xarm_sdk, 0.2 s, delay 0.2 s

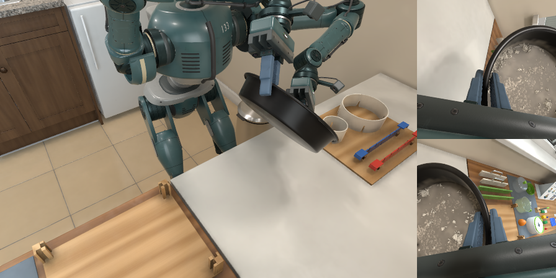R 499 -85 352, 61 -48 -63, 9 -74 67, 14. L 484 64 174, 65 -62 -43, 5 -54 84, 14. Base. Camera 827 -412 663, -61 36 -70, 50 86 1
right.set_servo_cartesian([499.3, -85.5, 352.4, 133.2, -24.0, 30.7])
right.set_gripper_position(104)
left.set_servo_cartesian([483.6, 63.7, 174.4, 117.2, -18.5, 36.8])
left.set_gripper_position(108)
base.move(0.0, 0.0, 0.0)

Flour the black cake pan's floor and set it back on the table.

right.set_servo_cartesian([502.6, -95.4, 291.5, 144.2, -28.1, 23.7])
right.set_gripper_position(0)
left.set_servo_cartesian([487.9, 86.6, 147.6, 129.9, -23.7, 30.8])
left.set_gripper_position(0)
base.move(-0.1, -0.1, 0.0)
